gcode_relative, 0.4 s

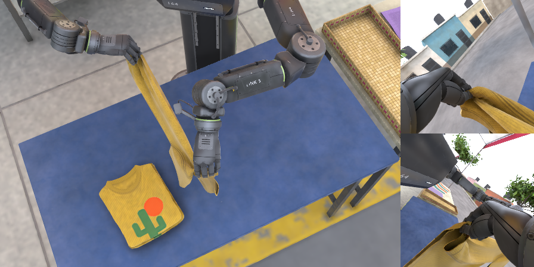R 371 -113 1181, -10 46 -88, -18 86 47, 0, tips 15 37 104, 18 48 107, 4 41 104, -11 38 102, -23 40 92. L 688 145 1180, 31 4 -95, -94 -12 -31, 0, tips 12 -40 103, 19 -45 106, 3 -40 106, -11 -38 102, -23 -39 92. Base. Camera 1095 270 2268, -42 -12 -90, -20 98 -4

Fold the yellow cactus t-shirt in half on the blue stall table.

T1 G91 G1 X-0.2 Y0.7 Z0.5
T2 G91 G1 X-0.7 Y1.7 Z-0.8
